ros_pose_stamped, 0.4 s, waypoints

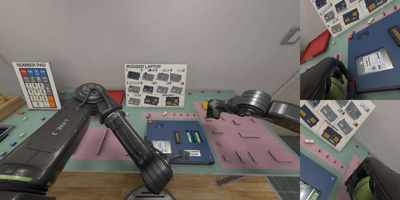R 430 -304 909, -1 1 -100, 100 -1 -1, 0, tips 21 44 80, 17 46 124, 6 43 75, -10 41 66, -23 39 59. L 272 4 821, 0 1 -100, -94 -33 0, 0, tips 17 -36 105, 19 -59 106, 7 -44 67, -10 -41 60, -21 -40 54. Base. Head 0 42. Camera 104 -3 1318, 74 0 -67, 0 -100 0
right_pose: {position: {x: 0.4300, y: -0.3036, z: 0.9087}, orientation: {x: -0.711, y: -0.703, z: 0.001, w: 0.004}}
right_gripper: {position: 0.0000}
right_thumb: {thumb_x: 0.0211, thumb_y: 0.0441, thumb_z: 0.0802}
right_index: {index_x: 0.0174, index_y: 0.0463, index_z: 0.1240}
right_middle: {middle_x: 0.0060, middle_y: 0.0434, middle_z: 0.0746}
right_ring: {ring_x: -0.0103, ring_y: 0.0407, ring_z: 0.0662}
right_little: {little_x: -0.0225, little_y: 0.0386, little_z: 0.0594}
left_pose: {position: {x: 0.2717, y: 0.0036, z: 0.8206}, orientation: {x: -0.816, y: 0.578, z: 0.002, w: 0.004}}
left_gripper: {position: 0.0005}
left_thumb: {thumb_x: 0.0175, thumb_y: -0.0359, thumb_z: 0.1047}
left_index: {index_x: 0.0186, index_y: -0.0592, index_z: 0.1062}
left_middle: {middle_x: 0.0065, middle_y: -0.0436, middle_z: 0.0674}
left_ring: {ring_x: -0.0097, ring_y: -0.0408, ring_z: 0.0598}
left_little: {little_x: -0.0213, little_y: -0.0402, little_z: 0.0542}
base: {forward: 0.0000, left: 0.0000, turn_left: 0.000}
head: {pan: 0.000, tilt: 0.734}

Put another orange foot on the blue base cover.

right_pose: {position: {x: 0.4305, y: -0.3035, z: 0.9089}, orientation: {x: -0.711, y: -0.703, z: 0.001, w: 0.005}}
right_thumb: {thumb_x: 0.0215, thumb_y: 0.0443, thumb_z: 0.0810}
right_index: {index_x: 0.0168, index_y: 0.0492, index_z: 0.1251}
right_middle: {middle_x: 0.0061, middle_y: 0.0436, middle_z: 0.0746}
right_ring: {ring_x: -0.0103, ring_y: 0.0400, ring_z: 0.0668}
right_little: {little_x: -0.0225, little_y: 0.0384, little_z: 0.0601}
left_pose: {position: {x: 0.2712, y: 0.0050, z: 0.8502}, orientation: {x: -0.816, y: 0.578, z: 0.011, w: 0.005}}
left_gripper: {position: 0.0147}
left_thumb: {thumb_x: 0.0176, thumb_y: -0.0258, thumb_z: 0.1069}
left_index: {index_x: 0.0176, index_y: -0.0680, index_z: 0.1080}
left_middle: {middle_x: 0.0065, middle_y: -0.0435, middle_z: 0.0728}
left_ring: {ring_x: -0.0097, ring_y: -0.0392, ring_z: 0.0643}
left_little: {little_x: -0.0215, little_y: -0.0401, little_z: 0.0584}
base: {forward: 0.0000, left: -0.0002, turn_left: 0.000}
